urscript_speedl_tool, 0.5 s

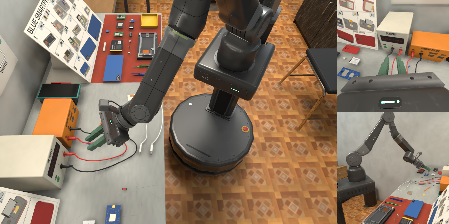R -219 621 294, -78 55 -30, -36 0 93, 21. Base. Camera 751, 2 83 55, 100 -2 0

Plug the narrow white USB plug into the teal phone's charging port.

speedl(in_tool([-0.029, 0.009, -0.071, 0.32, 0.12, -0.20]), a=5)
rq_move(207)
set_base([0.000, 0.000, 0.000])
